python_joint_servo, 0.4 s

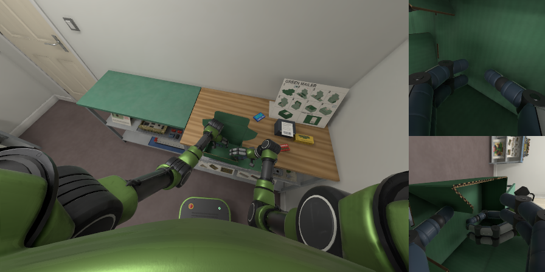R joints 17 -2 92 23 -95 -102, 437 -161 878, 6 90 -44, 3 44 90, 61, tips 0 -40 146, 12 38 147, -12 38 147. L joints -29 24 59 -5 -85 -70, 526 -104 827, -9 -57 -82, 13 81 -58, 20, tips 0 18 145, 12 -19 146, -12 -18 147. Torso joints 713. Base. Camera 95 3 1702, 50 3 -87, 7 -100 0
right.servo_j([0.302, -0.043, 1.609, 0.404, -1.665, -1.787])
right.gripper.move(0.061)
right.move_thumb(0.000, -0.040, 0.146)
right.move_index(0.012, 0.038, 0.147)
right.move_middle(-0.012, 0.038, 0.147)
left.servo_j([-0.507, 0.418, 1.034, -0.079, -1.477, -1.214])
left.gripper.move(0.020)
left.move_thumb(0.000, 0.018, 0.145)
left.move_index(0.012, -0.019, 0.146)
left.move_middle(-0.012, -0.018, 0.147)
torso.move(0.713)
base.move(0.000, 0.000, 0.000)

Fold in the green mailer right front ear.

right.servo_j([0.320, -0.041, 1.606, 0.411, -1.657, -1.773])
right.move_thumb(0.000, -0.039, 0.146)
left.servo_j([-0.505, 0.421, 0.998, -0.084, -1.449, -1.214])
left.gripper.move(0.054)
left.move_thumb(0.000, 0.053, 0.148)
left.move_middle(-0.012, -0.019, 0.147)
torso.move(0.712)
